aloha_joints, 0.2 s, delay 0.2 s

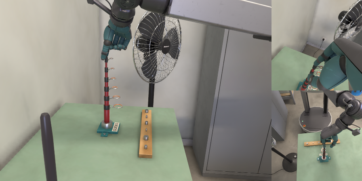R joints -26 99 300 -42 -92 111, 839 241 279, 36 4 -93, 15 -99 2, 9, tips 15 28 122, 15 66 123, 7 37 86, -9 31 79, -18 33 70. Torso joints 577. Camera 561 912 404, 24 -92 -32, -96 -26 3
[-0.459, 1.725, 0.300, -0.738, -1.602, 1.932, 0.09, 0.015, 0.028, 0.122, 0.015, 0.066, 0.123, 0.007, 0.037, 0.086, -0.009, 0.031, 0.079, -0.018, 0.033, 0.070, 0.577]

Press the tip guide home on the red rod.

[-0.451, 1.739, 0.298, -0.715, -1.606, 1.923, 0.12, 0.015, 0.028, 0.122, 0.013, 0.070, 0.123, 0.007, 0.037, 0.086, -0.009, 0.031, 0.078, -0.018, 0.033, 0.070, 0.577]
